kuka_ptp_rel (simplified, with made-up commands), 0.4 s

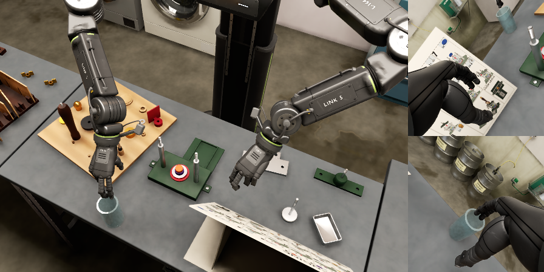R joints 78 21 -108 68 55 -37 59, 643 -69 133, -2 6 -100, 97 23 0, 75, tips 13 -5 104, 20 84 105, 6 83 106, -9 34 55, -18 33 50. L joints 93 62 -124 113 42 -34 59, 497 240 173, 0 0 -100, -94 35 0, 50, tips 13 -8 105, 20 -70 106, 5 -71 105, -9 -34 56, -18 -33 50. Torso joints 806. Base. Camera 964 340 985, -53 -25 -81, -45 89 2

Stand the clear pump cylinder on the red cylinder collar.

R: PTP_REL {A1 -2.38, A2 -6.83, A3 3.26, A4 -12.48, A5 -0.93, A6 -3.54, A7 8.44}
R: GRIP(74.9)
L: GRIP(50.0)
